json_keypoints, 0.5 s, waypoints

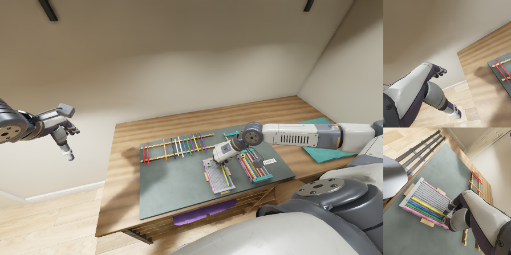R 364 -297 856, 8 -13 -99, 28 96 -10, 0, tips 15 37 124, 16 55 125, 7 44 72, -10 40 64, -21 39 58. L 545 201 1069, 0 0 -100, -100 0 0, 96, tips 15 12 123, 21 -106 124, 4 -106 125, -13 -107 122, -28 -104 102. Base. Camera 123 -34 1431, 64 -30 -71, -42 -91 0
{"right": {"points": [354.2, -281.3, 974.7, 361.4, -306.1, 857.1, 366.9, -287.0, 855.1], "thumb": [15.1, 37.3, 123.9], "index": [16.1, 55.4, 125.3], "middle": [6.6, 44.0, 71.7], "ring": [-9.9, 40.2, 63.8], "little": [-21.0, 39.2, 57.7]}, "left": {"points": [545.0, 200.8, 1189.2, 487.1, 200.7, 1069.2, 603.1, 200.8, 1069.2], "thumb": [15.1, 12.0, 123.1], "index": [21.1, -105.6, 124.2], "middle": [4.0, -106.2, 125.3], "ring": [-12.5, -106.9, 121.5], "little": [-28.1, -104.4, 102.2]}, "base": [0.0, 0.0, 0.000]}

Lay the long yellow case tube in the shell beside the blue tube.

{"right": {"points": [354.6, -281.0, 966.2, 360.9, -305.4, 848.4, 365.9, -286.1, 846.4], "thumb": [15.6, 39.3, 123.3], "index": [16.9, 53.3, 124.9], "middle": [6.5, 43.9, 72.2], "ring": [-10.0, 40.4, 63.7], "little": [-20.7, 39.3, 57.6]}, "left": {"points": [545.6, 200.7, 1188.9, 487.6, 200.6, 1068.9, 603.6, 200.7, 1068.9]}, "base": [0.0, -0.1, 0.000]}
